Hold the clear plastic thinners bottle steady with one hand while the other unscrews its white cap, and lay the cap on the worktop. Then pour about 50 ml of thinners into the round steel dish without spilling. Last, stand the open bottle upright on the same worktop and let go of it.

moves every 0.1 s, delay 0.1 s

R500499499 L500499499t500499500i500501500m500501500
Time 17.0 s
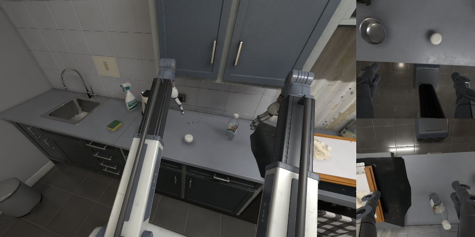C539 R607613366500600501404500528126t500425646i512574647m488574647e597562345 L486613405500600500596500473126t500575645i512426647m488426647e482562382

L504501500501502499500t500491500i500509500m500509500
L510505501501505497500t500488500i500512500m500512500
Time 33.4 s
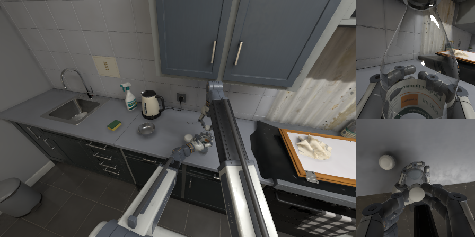C539 R541634392500600499594499465019t500481645i512518646m488517646e540580369 L549662399583500556556499417003t500513642i512492643m488493643e491652342

R500498498500466500500t500511496i500489497m500490496 Lt500494498i500503499m500501500
R500498498500455500500t500510497i500490497m500491497 Lt500494498i500502500
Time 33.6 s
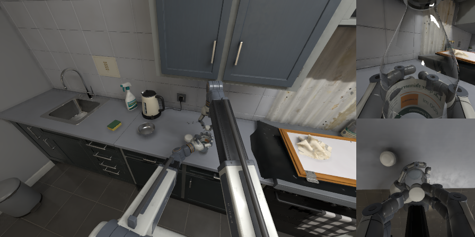C539 R541634392500600499598500482020t500481645i512518646m488518646e540580369 L549662399583500555555499417004t500513642i512492643m488492644e491652342

R500497498500448500500i500491497 Lt500494498
R500497498499445500500t500510497m500492497 Lt500495498
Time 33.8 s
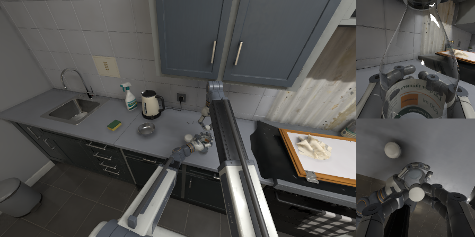C539 R541633392500600500599500516020t500481645i512518647m488518646e540580368 L549662399583500555555499417005t500514642i512491644m488491644e491652342

R500498498499445500500t500510497i500492497 Lm500502500
R500498498500445501500t500509497 Li500503499
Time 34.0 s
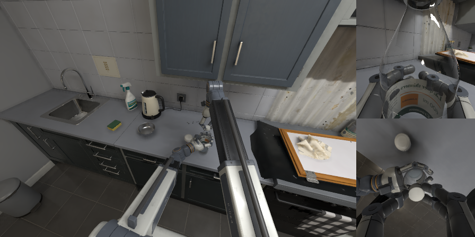C539 R541633392501600499585500553020t500480646i512518647m488518646e540580368 L549662399583500555555499417006t500514643i512491644m488491644e491652342

R500497499500445501500i500493498 Lt500495498
R501497499500444500500t500510497i500492498
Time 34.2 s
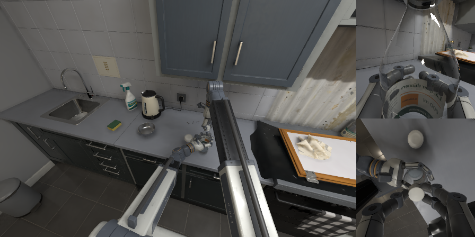C539 R541633391500600500558500581020t500480646i512518646m488518646e541580368 L549662399583500555555499417007t500514643i512491644m488491645e491652342

R501497499500444500500 Li500502499
R500497499499445500500
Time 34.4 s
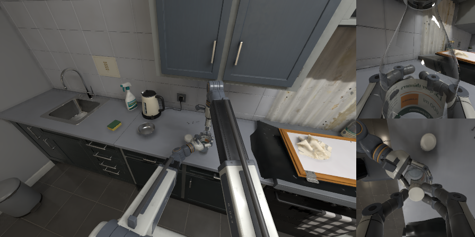C539 R541633392500600500522500598020t500480646i512518647m488518646e541579368 L549662399583500555555499417007t500515643i512491644m488490645e491652342

R500497500499445500500
R500498500500445500500t500512496i500490497m500490497
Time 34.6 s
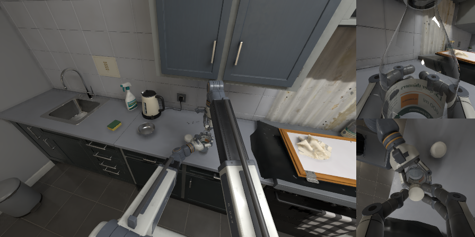C539 R541633392500600499483501599020t500480646i512518647m488518646e541579368 L549662399583500555555499417007t500515643i512491644m488490645e491652342

R500498500500445500500t500513495i500490496m500490496
R500497499500445500500
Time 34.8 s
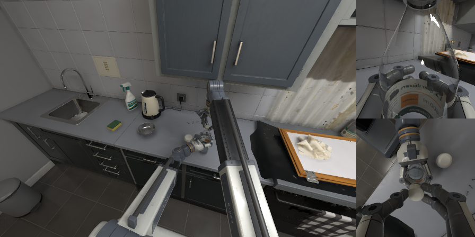C539 R541633392500600500446500584020t500480646i512517647m488517646e541579368 L549662399583500555555499417007t500515643i512491644m488490645e491652342

R500497500500445500500
R500497500500445500500i500491497m500491497
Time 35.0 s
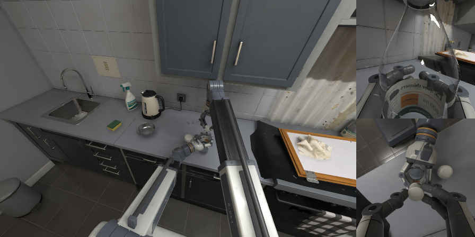C539 R541633392501600500418501557020t500480646i512517646m488517646e541579368 L549662399583500555555499417007t500515643i512491644m488490645e491652342

R500497500499444500500
R499497499499444500500
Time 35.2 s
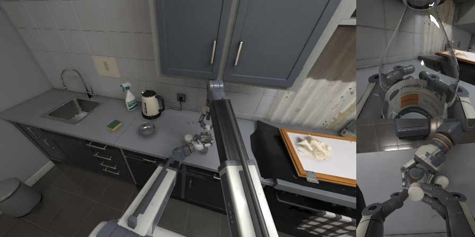C539 R541633392501600500402501522020t500480646i512517646m488517646e541579368 L549662399583500555555499417007t500514643i512491644m488490645e491652342

R499497499500445500500
R499497499500445501500
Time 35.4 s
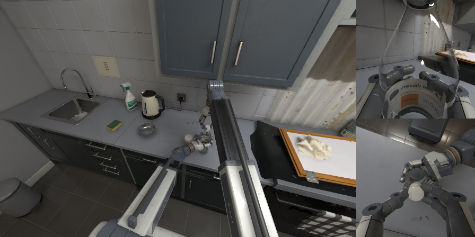C539 R541633392501600500402500482020t500480646i512517646m488517646e541579369 L549662399583500555555499417007t500514643i512491644m488490645e491652342

R499496500499445500500
R499496500499445500500
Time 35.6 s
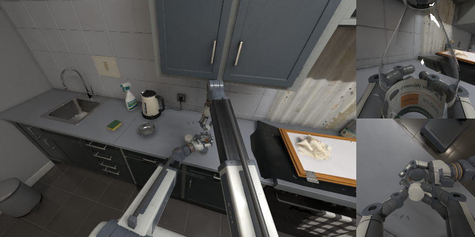C539 R541633392500600500416500445020t500480646i512517646m488517646e541579368 L549662399583500555555499417007t500514643i512491644m488490645e491652342

R499496499500449500500
R500498498500458501500
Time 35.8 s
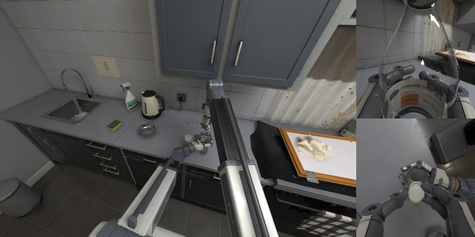C539 R541632392500600499443500418020t500480646i512517646m488517646e540578369 L549662399583500555555499417007t500515643i512491644m488490645e491652342

R500498499500471500500
R500499499500486500500
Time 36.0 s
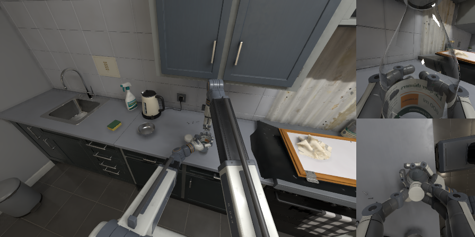C539 R541632392500600500468500405020t500480646i512517646m488517646e541578369 L549662399583500555555500417007t500515643i512491644m488490645e491653342

Rt500511496i500492497m500492497
Rt500509497i500493498m500494498
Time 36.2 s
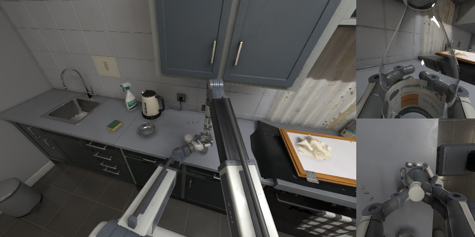C539 R541632392500600500475500403020t500480646i512517646m488517646e541578369 L549662399583500555555499417007t500515643i512491644m488490645e491653342

hold
R500496499
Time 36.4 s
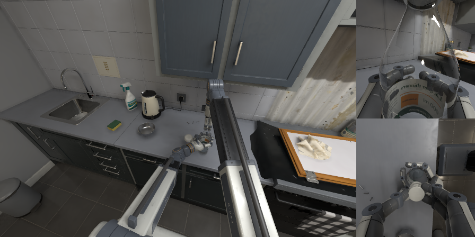C539 R541632392500600500475500403020t500480646i512518647m488518646e541578369 L549662399583500555555500417007t500515643i512491644m488490645e491653342

R500490499
R504483497500501500500 L498497499
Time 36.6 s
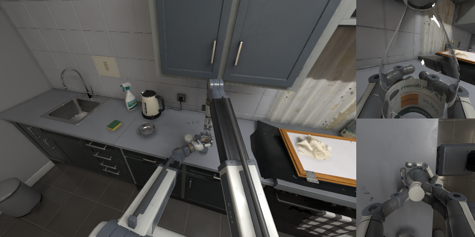C539 R541631392500600500474500403020t500480646i512518647m488518646e541578369 L549662399583500555555500417007t500515643i512491644m488490645e491653342

R511477495500503500500 L495494500
R521482493500507500500 L488491501
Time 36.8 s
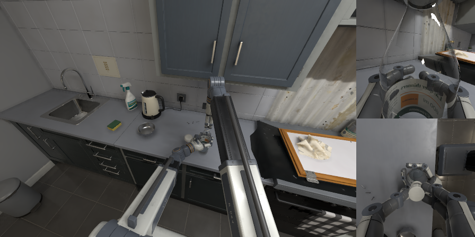C539 R542627392500600500474500404020t500480646i512518647m488518646e541575369 L548662399583500555555500417007t500515643i512491644m488490645e491652342

R530495491500512500500 L478490502
R533515490500514500500 L466489503
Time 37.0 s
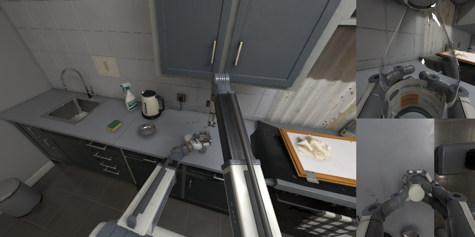C539 R547624391500600500468500405020t500480646i512518647m488518646e545572368 L546660399583500555555500417007t500515643i512491644m488490645e489651343

R531533490500514500500 L457487503499499500500
R524545491500513500500 L450486502497498498500
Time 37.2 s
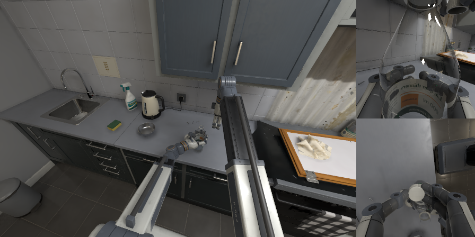C539 R554629389500600500458500409020t500480646i512518647m488518646e550574366 L538658400583500556556500417007t500515643i512491644m488490645e484650343

R517550493500511499500 L447486502493497496500
R512552495501509499500 L446486502490497493500i500501500m500504498
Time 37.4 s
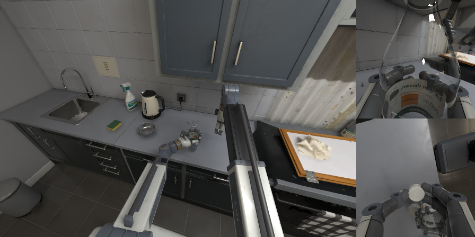C539 R558639387500600499450499414020t500480646i512518647m488518646e555582364 L527655401582500557557496418007t500515643i512491644m488490645e476647342

R508554497501508500500t500510496i500492497m500492497 L446488502488496492500
R505554497500507500500t500511496i500491497m500491497 L446490503487496491500
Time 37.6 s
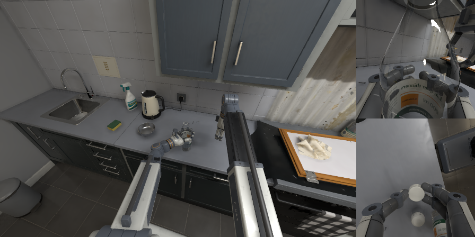C539 R561650387500600500444500417020t500480646i512518647m488518646e557592363 L516653401581500559558486420007t500515643i512491644m488491644e468645342

R504553498500505500500t500513495i500490496m500490496 L446493506487496490500t500495499i500502500m500502500
R502549498500504500500 L448497510486496489500
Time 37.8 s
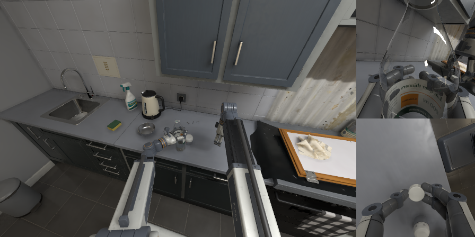C539 R561662386500600499441499420020t500480645i512518647m488517646e558602362 L504651402579500561559475424007t500515643i512490644m488492644e460643341

R501545498 L451501515486495488500
R501539498i500490497m500491497 L456504519486495488500
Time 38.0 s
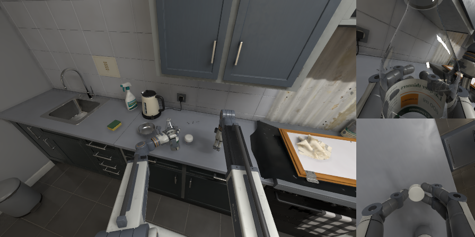C539 R562672386500600499438499421020t500480645i512517646m488517646e559611362 L493651405577500563559462429008t500515643i512490645m488491644e452643342

R501533499t500511497i500492498m500493498 L462507522486496488500
R500525499t500509497i500493498 L467509523486497488500
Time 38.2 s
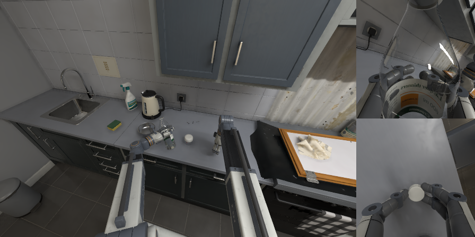C539 R562681386500600499438499421020t500480645i512518646m488517646e559618362 L484652410575500566557450435008t500515643i512490645m488491644e446644345

R500518499m500494498 L470511524486497487500
R500512499 L473511524486498488500
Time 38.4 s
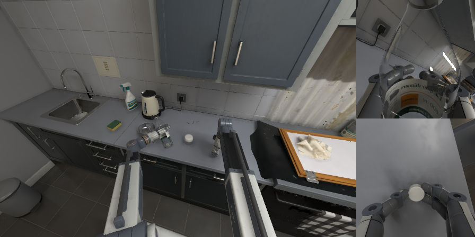C539 R562686386500600499438499421020t500480646i512518647m488517646e559623362 L478655415574500567553439441008t500515643i512490645m488491644e440646349

R500509499 L478509523488498489500
R500506499 L482507520490498491500
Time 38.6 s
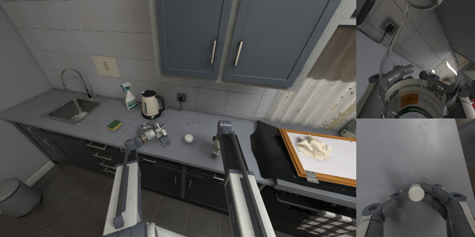C539 R562689386500600499438499421020t500480646i512518647m488518646e559626362 L472658420573500568548429449008t500515643i512490645m488491644e436649354

L487505515492499493500
Rt500510497i500491497m500492497 L490504511494500495500
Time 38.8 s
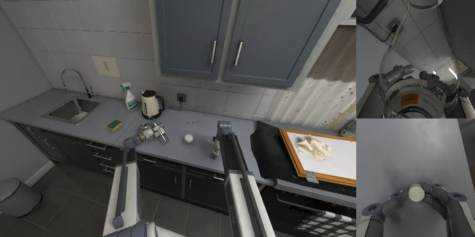C539 R562689386500600500438500421020t500480645i512518646m488518646e559627362 L469659424572500569544423454008t500515643i512490645m488491644e433651358

R500502499500500500500t500511496m500491497 L493503509495500496500
Rt500512496i500490497m500490497 L495501506
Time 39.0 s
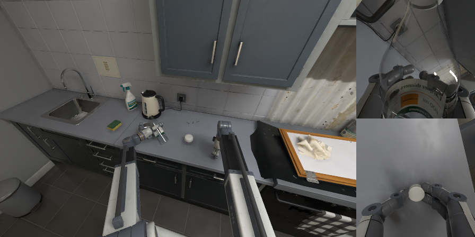C539 R562689386500600500438500421020t500480645i512518646m488518646e559627362 L467660427572500569541420457008t500515643i512490645m488491644e431652361

L498499502499499499500
hold
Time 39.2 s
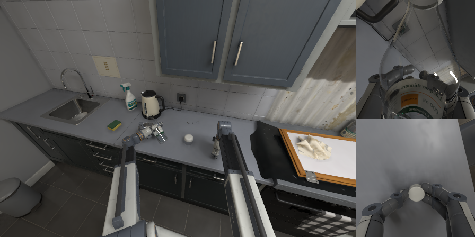C539 R562689386500600500438500421020t500480645i512518646m488517646e559627362 L466661428572500569540418458008t500515643i512490645m488491644e430652363

L501498499499500500500
hold
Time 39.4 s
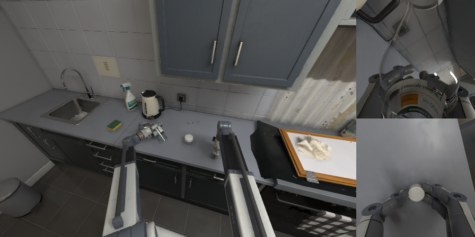C539 R562689386500600500438500421020t500480645i512518646m488517646e559627362 L466661428572500570540418459008t500515643i512490645m488491644e430653363

hold
hold
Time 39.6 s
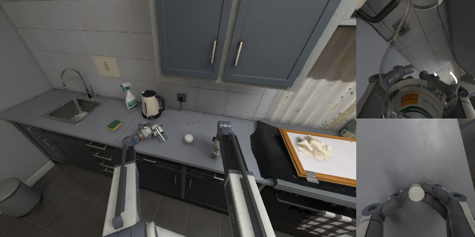C539 R562689386500600500438500421020t500480645i512518646m488517646e559627362 L466661428572500569540418459008t500515643i512490645m488491644e430652363

R500499499500500500500
hold
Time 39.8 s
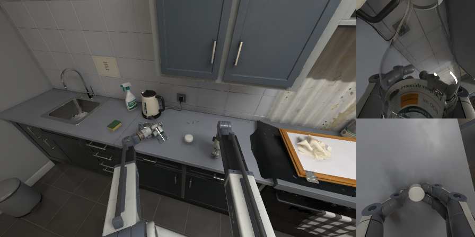C539 R562689386500600500438500421020t500480645i512518646m488517646e559627362 L466661428572500569540418459008t500515643i512490645m488491644e430652363

hold
hold
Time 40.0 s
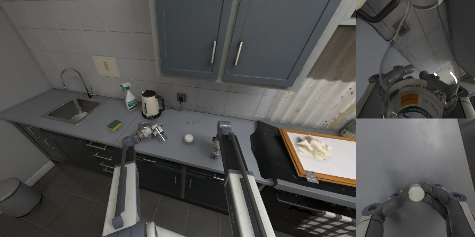C539 R562689386500600500438500421020t500480645i512518646m488517646e559627361 L466661428572501569540418459008t500515643i512490645m488491644e430652362

hold
hold
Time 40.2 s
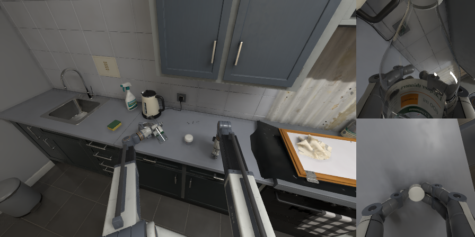C539 R562689386500600500438500421020t500480645i512518646m488517646e559627361 L466661428572500569540418459008t500515643i512490645m488491644e430652363

hold
hold
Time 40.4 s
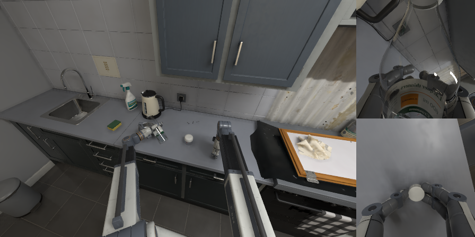C539 R562689386500600500438500421020t500480645i512518646m488517646e559627361 L466661428572500569540418459008t500515643i512490645m488491644e430652362

Rt500509498i500493498m500493498 L500500499497500497500
Rt500503499i500498499m500498499 L500502499494500494500
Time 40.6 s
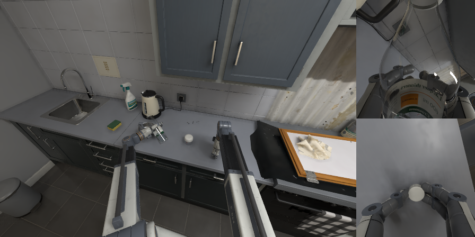C539 R562689386500600500438500421020t500480645i512518646m488517646e559627361 L466661428572500569540418459008t500515643i512490645m488491644e430652362

Rt500499500i500501500m500501500 L500504499491500491500
Rt500498500i500502500m500502500 L501506499489500489500
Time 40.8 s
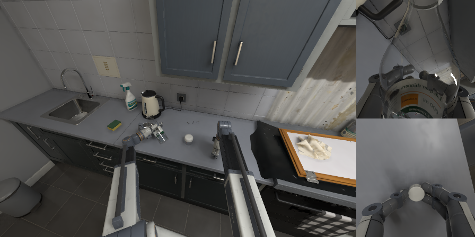C539 R562689386500600500438500421021t500480646i512519647m488518646e559627361 L466662428572500569535414463008t500515643i512490645m488491644e430653363

Rt500496500i500503500m500503500 L501507499488500488500
R500498499t500495500i500505500m500504500 L501508499487500488500
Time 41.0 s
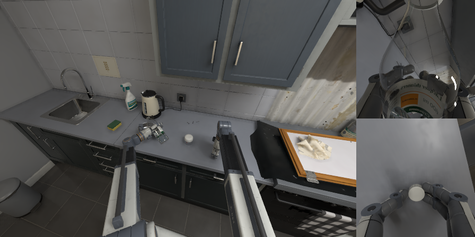C539 R562689386500600500438500421024t500479646i512520647m488519646e559627361 L466663428572500569528408471008t500515643i512490645m488491644e430654363

R500496499t500486500i500515500m500514500 L500507499488500489500
R501491499 L500505499489500490500
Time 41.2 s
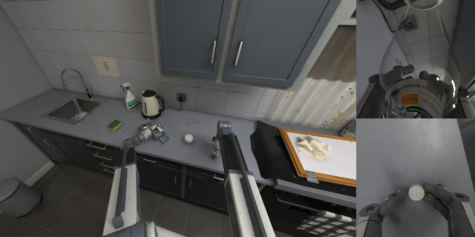C539 R562689386500600500438500421030t500475646i512523647m488522646e559627361 L466665428572500569520404480008t500515643i512490645m488491644e430656363

R502480498t500492500i500508500m500509500 L500504499490500491500
R504469497t500498500m500503500 L500503499490500491500
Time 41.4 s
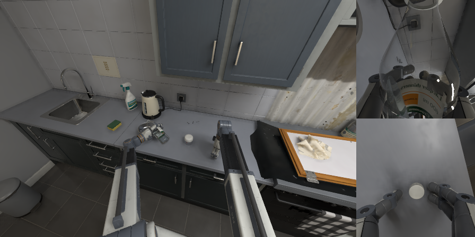C539 R562687386500600500438500421049t500466646i512532647m488531646e559626361 L466667428572500569513402487008t500515643i512490645m488491644e430657363

R506461496 L500502499491500492500
R509458495 L500502499493500493500
